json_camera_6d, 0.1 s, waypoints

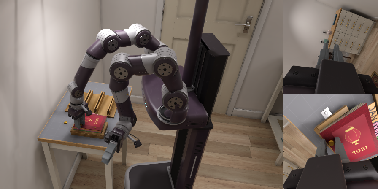R -321 153 1339, -6 79 61, 53 -49 69, 24. L -138 248 993, -34 61 -71, -15 71 69, 14. Base. Camera 1018, 5 -79 -61
{"right": {"position": [-0.321, 0.153, 1.339], "rotation": [-0.849, -0.358, 0.390, 0.526, -0.494, 0.692], "gripper": 0.024}, "left": {"position": [-0.138, 0.248, 0.993], "rotation": [-0.927, -0.343, 0.152, -0.151, 0.711, 0.687], "gripper": 0.014}, "base": [0.000, 0.000, 0.000]}

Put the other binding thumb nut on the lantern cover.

{"right": {"position": [-0.323, 0.132, 1.327], "rotation": [-0.988, -0.129, 0.082, 0.144, -0.596, 0.790], "gripper": 0.037}, "left": {"position": [-0.138, 0.248, 0.993], "rotation": [-0.929, -0.339, 0.152, -0.148, 0.713, 0.686], "gripper": 0.014}, "base": [0.000, 0.000, 0.000]}
